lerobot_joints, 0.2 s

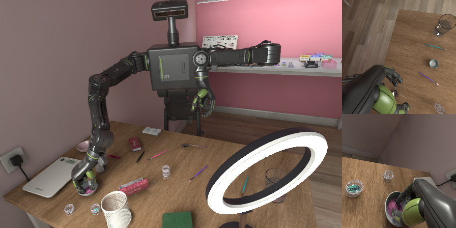R joints 85 24 -118 51 65 -66 102, 651 -326 22, -1 -1 -100, 50 -86 1, 4, tips 15 33 124, 16 60 125, 7 44 70, -10 40 62, -22 40 57. L joints 101 44 -90 127 -89 94 22, 402 126 226, 43 -48 -77, 29 -73 62, 47, tips 15 -16 124, 24 -77 125, 6 -78 125, -10 -40 66, -21 -39 59. Torso joints 373. Base. Camera 1202 111 621, -89 -12 -45, -10 99 -8
{"right_j1.pos": 84.6, "right_j2.pos": 24.1, "right_j3.pos": -118.1, "right_j4.pos": 50.9, "right_j5.pos": 64.9, "right_j6.pos": -66.1, "right_j7.pos": 102.0, "right_grip.pos": 4, "right_thumb_x.pos": 15.1, "right_thumb_y.pos": 32.6, "right_thumb_z.pos": 123.9, "right_index_x.pos": 15.5, "right_index_y.pos": 60.3, "right_index_z.pos": 125.4, "right_middle_x.pos": 6.6, "right_middle_y.pos": 43.5, "right_middle_z.pos": 70.1, "right_ring_x.pos": -10.0, "right_ring_y.pos": 40.3, "right_ring_z.pos": 62.5, "right_little_x.pos": -21.7, "right_little_y.pos": 39.5, "right_little_z.pos": 56.8, "left_j1.pos": 100.9, "left_j2.pos": 43.6, "left_j3.pos": -89.8, "left_j4.pos": 126.7, "left_j5.pos": -89.2, "left_j6.pos": 93.6, "left_j7.pos": 22.3, "left_grip.pos": 49, "left_thumb_x.pos": 15.2, "left_thumb_y.pos": -15.7, "left_thumb_z.pos": 123.9, "left_index_x.pos": 23.9, "left_index_y.pos": -77.1, "left_index_z.pos": 125.0, "left_middle_x.pos": 6.1, "left_middle_y.pos": -77.7, "left_middle_z.pos": 125.3, "left_ring_x.pos": -10.1, "left_ring_y.pos": -40.4, "left_ring_z.pos": 65.6, "left_little_x.pos": -21.5, "left_little_y.pos": -38.8, "left_little_z.pos": 59.2, "t1.pos": 373.4, "forward.pos": 0.0, "left.pos": 0.0, "turn_left.pos": 0.0}

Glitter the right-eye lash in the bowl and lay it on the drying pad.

{"right_j1.pos": 84.4, "right_j2.pos": 23.8, "right_j3.pos": -117.9, "right_j4.pos": 50.1, "right_j5.pos": 65.0, "right_j6.pos": -65.9, "right_j7.pos": 101.6, "right_grip.pos": 2, "right_thumb_x.pos": 15.1, "right_thumb_y.pos": 33.8, "right_thumb_z.pos": 123.5, "right_index_x.pos": 15.6, "right_index_y.pos": 59.8, "right_index_z.pos": 124.7, "right_middle_x.pos": 6.5, "right_middle_y.pos": 43.5, "right_middle_z.pos": 69.9, "right_ring_x.pos": -10.0, "right_ring_y.pos": 40.4, "right_ring_z.pos": 62.2, "right_little_x.pos": -21.4, "right_little_y.pos": 39.5, "right_little_z.pos": 57.2, "left_j1.pos": 100.9, "left_j2.pos": 43.6, "left_j3.pos": -89.8, "left_j4.pos": 126.7, "left_j5.pos": -89.2, "left_j6.pos": 93.6, "left_j7.pos": 22.2, "left_grip.pos": 49, "left_thumb_x.pos": 15.4, "left_thumb_y.pos": -15.7, "left_thumb_z.pos": 124.0, "left_index_x.pos": 23.9, "left_index_y.pos": -77.9, "left_index_z.pos": 124.9, "left_middle_x.pos": 6.1, "left_middle_y.pos": -77.7, "left_middle_z.pos": 125.0, "left_ring_x.pos": -10.2, "left_ring_y.pos": -40.4, "left_ring_z.pos": 65.7, "left_little_x.pos": -21.2, "left_little_y.pos": -38.8, "left_little_z.pos": 59.3, "t1.pos": 373.3, "forward.pos": 0.1, "left.pos": 0.0, "turn_left.pos": 0.0}
